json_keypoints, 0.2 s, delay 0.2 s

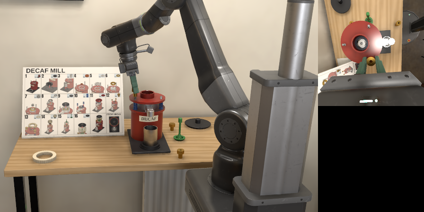R 553 245 224, 0 -21 -98, -100 1 0, 24. Base. Camera -926 435 652, 93 -18 -32, -18 -98 3
{"arm": {"points": [552.7, 269.8, 341.6, 574.9, 244.7, 224.3, 530.5, 245.3, 224.1]}, "base": [0.0, 0.0, 0.000]}

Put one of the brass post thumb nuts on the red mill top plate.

{"arm": {"points": [552.9, 269.5, 333.8, 571.3, 244.6, 216.4, 534.8, 245.1, 216.3]}, "base": [0.1, -0.1, 0.000]}
